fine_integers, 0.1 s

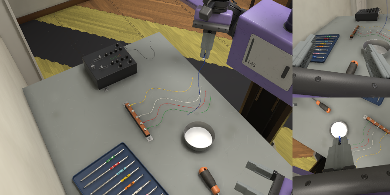R 402 -92 425, 31 18 -94, 51 -86 1, 2. L 499 186 195, 23 -97 -7, -92 -20 -35, 94. Base. Camera 917 249 991, -40 -47 -79, -74 67 -3
40184,-9207,42517,-28978,-7992,-5333,244,49950,18627,19463,12769,-14363,15814,9400,0,0,0

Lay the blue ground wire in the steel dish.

40955,-5448,42603,-28923,-7963,-5422,2,49929,18605,19476,12759,-14371,15818,9400,14,1,-1
